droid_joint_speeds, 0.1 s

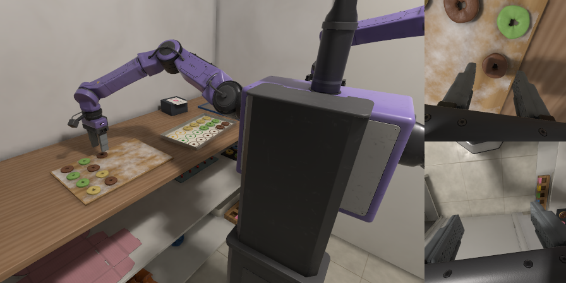R joints 144 8 69 100 116 90 -132, 355 56 267, 0 0 -100, 0 100 0, 94. L joints 151 64 -109 74 75 -75 -112, -83 758 57, 0 0 -100, -1 100 0, 53. Torso joints 691. Base. Camera -547 -98 534, 74 50 -46, 57 -82 2

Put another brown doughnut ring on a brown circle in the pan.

[0.00, -0.01, 0.00, -0.01, 0.00, 0.00, 0.00, 0.00, -0.05, 0.17, 0.20, -0.07, -0.08, 0.23, -0.03, 0.44, 0.000, 0.000, 0.000, 0.00]
